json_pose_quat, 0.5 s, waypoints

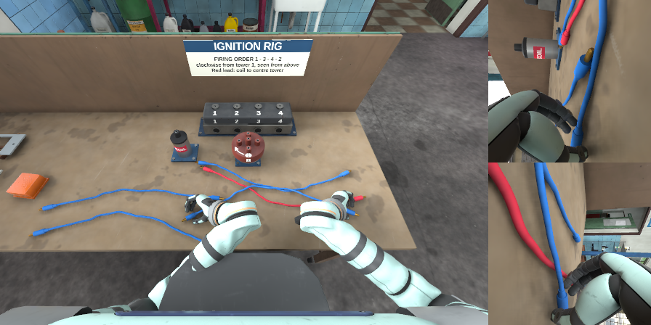R 311 -312 12, -17 -63 -76, 90 -41 14, 27, tips 10 20 104, 18 59 105, 3 60 105. L 297 152 12, -23 61 -76, -86 -49 -14, 26, tips 10 -20 104, 18 -59 105, 4 -59 105. Base. Head 0 52. Camera 114 -1 586, 54 0 -84, 0 -100 0
{"right": {"position": [0.311, -0.312, 0.012], "rotation": [0.240, 0.800, 0.489, -0.251], "gripper": 0.027, "thumb": [0.010, 0.020, 0.104], "index": [0.018, 0.059, 0.105], "middle": [0.003, 0.060, 0.105]}, "left": {"position": [0.297, 0.152, 0.012], "rotation": [0.226, -0.823, 0.449, 0.263], "gripper": 0.026, "thumb": [0.010, -0.020, 0.104], "index": [0.018, -0.059, 0.105], "middle": [0.004, -0.059, 0.105]}, "base": [0.000, 0.000, 0.000], "head": [0.000, 0.902]}

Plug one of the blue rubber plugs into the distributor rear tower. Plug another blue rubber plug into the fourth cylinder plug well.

{"right": {"position": [0.311, -0.313, 0.011], "rotation": [0.240, 0.801, 0.488, -0.251], "gripper": 0.013, "thumb": [0.012, 0.027, 0.104], "index": [0.018, 0.052, 0.105], "middle": [0.003, 0.051, 0.105]}, "left": {"position": [0.296, 0.152, 0.011], "rotation": [0.227, -0.823, 0.449, 0.262], "gripper": 0.013, "thumb": [0.013, -0.027, 0.105], "index": [0.018, -0.052, 0.105], "middle": [0.004, -0.050, 0.105]}, "head": [-0.002, 0.900]}
